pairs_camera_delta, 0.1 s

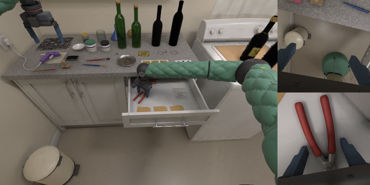R 31 8 917, 0 68 74, -81 -43 40, 66. L -445 -260 636, 0 67 74, 100 -3 3, 110. Camera 697, 0 -67 -74

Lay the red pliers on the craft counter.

R: position x=+0 y=+0 z=+0 rotation rx=+0.4 ry=-0.3 rz=-0.4 grip=-40 | L: position x=+0 y=+0 z=+0 rotation rx=+0.1 ry=+0.0 rz=+0.0
